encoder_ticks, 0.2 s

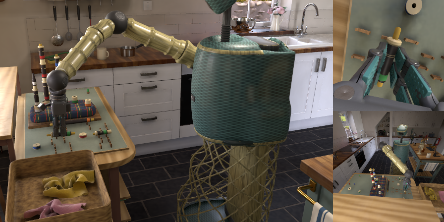R joints 118 4 50 78 126 62 48, 840 110 85, 6 1 -100, 12 -99 0, 17. Torso joints 587. Base. Camera 723 1599 741, -22 -91 -36, -97 23 1
3393,2099,2618,2933,3487,2759,2597,17,587,0,0,2048

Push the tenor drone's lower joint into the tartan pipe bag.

3478,2139,2580,3060,3403,2652,2685,0,587,0,0,2048
